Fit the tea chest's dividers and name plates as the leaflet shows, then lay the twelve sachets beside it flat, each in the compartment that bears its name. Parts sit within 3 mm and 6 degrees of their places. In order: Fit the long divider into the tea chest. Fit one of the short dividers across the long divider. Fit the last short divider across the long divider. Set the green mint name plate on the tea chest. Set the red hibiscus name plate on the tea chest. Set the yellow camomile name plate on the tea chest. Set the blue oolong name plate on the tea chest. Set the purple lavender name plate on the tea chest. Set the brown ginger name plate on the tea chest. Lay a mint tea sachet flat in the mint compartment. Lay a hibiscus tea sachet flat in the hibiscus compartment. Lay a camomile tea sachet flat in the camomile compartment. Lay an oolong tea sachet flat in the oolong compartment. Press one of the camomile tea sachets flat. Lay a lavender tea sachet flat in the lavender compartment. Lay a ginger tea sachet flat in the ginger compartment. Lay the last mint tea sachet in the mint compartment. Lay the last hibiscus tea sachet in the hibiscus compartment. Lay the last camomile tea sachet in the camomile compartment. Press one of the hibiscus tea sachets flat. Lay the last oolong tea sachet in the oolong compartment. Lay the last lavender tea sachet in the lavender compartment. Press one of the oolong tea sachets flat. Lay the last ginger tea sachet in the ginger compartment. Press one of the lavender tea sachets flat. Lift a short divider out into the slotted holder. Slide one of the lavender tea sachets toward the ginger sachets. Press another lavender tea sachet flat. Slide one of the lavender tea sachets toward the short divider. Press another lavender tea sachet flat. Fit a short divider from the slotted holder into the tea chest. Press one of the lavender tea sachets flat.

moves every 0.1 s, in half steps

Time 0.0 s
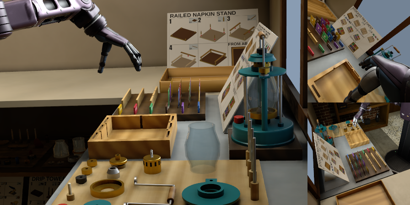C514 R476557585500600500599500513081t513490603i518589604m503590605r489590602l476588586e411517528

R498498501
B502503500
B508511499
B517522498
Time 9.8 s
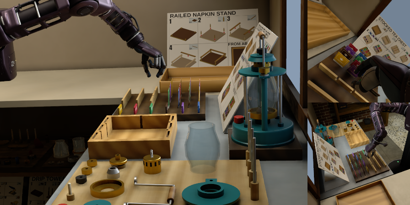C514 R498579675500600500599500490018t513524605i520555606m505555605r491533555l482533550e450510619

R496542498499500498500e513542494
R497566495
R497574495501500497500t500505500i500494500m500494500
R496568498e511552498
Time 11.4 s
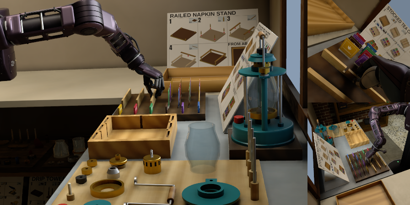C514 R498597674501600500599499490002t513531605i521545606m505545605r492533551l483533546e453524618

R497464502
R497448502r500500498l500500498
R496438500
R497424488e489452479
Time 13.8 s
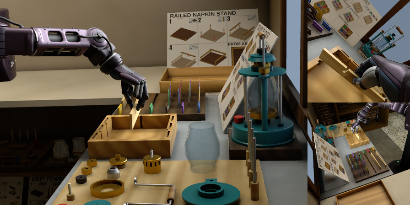C514 R485582576502600494599498488002t513531604i521545606m505545605r492535548l482535543e404529546

R500510496498500501500
hold
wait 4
R501498502
hold
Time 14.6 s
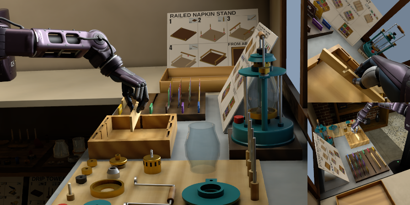C514 R486583576501600494599498489002t513531605i521545606m505545605r491536547l482535542e404529546

hold
R499498503
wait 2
R498504504497506502500
R497510507492510503500
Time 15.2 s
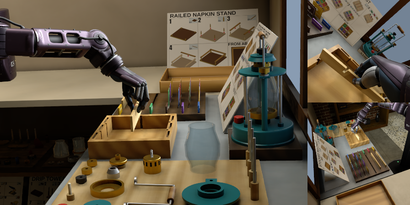C514 R486583576501600493599498488002t513531605i521545606m505545605r491536547l482535542e405529546

R497512507
R498510504
R498508501
R498506501
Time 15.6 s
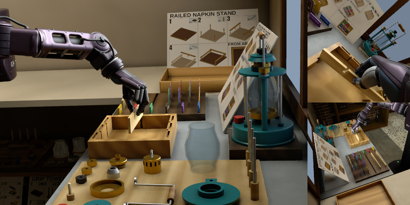C514 R485585576500600490599499484002t513531605i521545606m505545605r491536547l482535542e407529547

R497506502
R494504502
R492504503
R492504503
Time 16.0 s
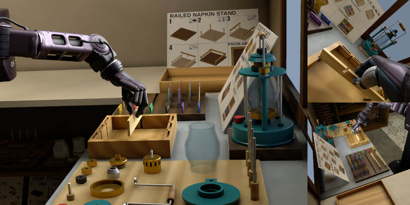C514 R485586576500600491599499484002t513531605i521545606m505545605r491536547l482535542e406529547

R498506504
R503506505
R505506504503500501500
R502506503504500500500
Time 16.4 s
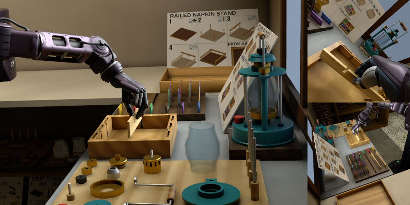C514 R485588577500600491599499484002t513531605i520544606m505545605r491536547l482535542e407529547

R498504501506500498500t503512496i498494498m500496499
R497502502
R495502503
R497504502503500501500
